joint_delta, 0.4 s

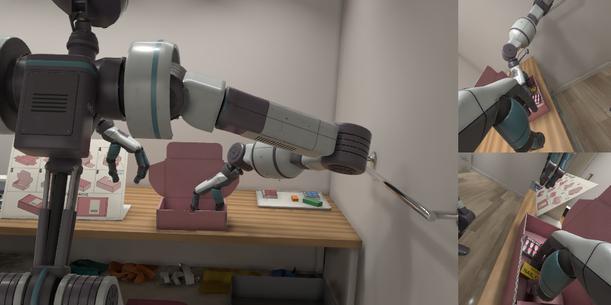R joints 39 74 -39 121 91 -51 -46, 488 -296 825, -1 -1 -100, 26 97 -1, 23, tips 22 35 153, 30 79 154, 5 79 154. L joints 96 45 -84 137 72 -58 8, 431 -30 975, 0 1 -100, -11 99 1, 47, tips 21 -24 153, 30 -92 154, 6 -92 154. Torso joints 475. Base. Camera -1030 -377 1329, 98 1 -17, 1 -100 3

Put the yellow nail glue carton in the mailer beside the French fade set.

R500500500500499499501499t500499500i501500500m500501500 L500500500500500500500499t500500500i500500500m500500500 B500500500
